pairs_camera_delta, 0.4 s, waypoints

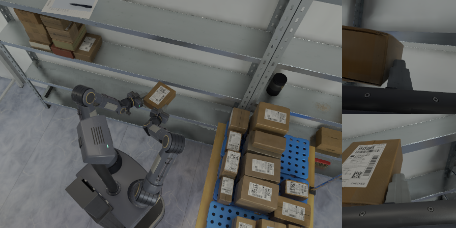R -33 -45 1734, 39 -58 72, 89 43 -14, 0. L -161 -127 1775, 68 -39 63, -70 -60 38, 0. Base. Camera 2583, 2 -48 -87

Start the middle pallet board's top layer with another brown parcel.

R: position x=-9 y=-4 z=-1 rotation rx=+0.5 ry=-0.8 rz=-1.1 grip=+1 | L: position x=+7 y=+4 z=-4 rotation rx=+0.1 ry=+1.1 rz=+1.0 grip=+1 | base forward=+0 left=-15 turn_left=-2.2
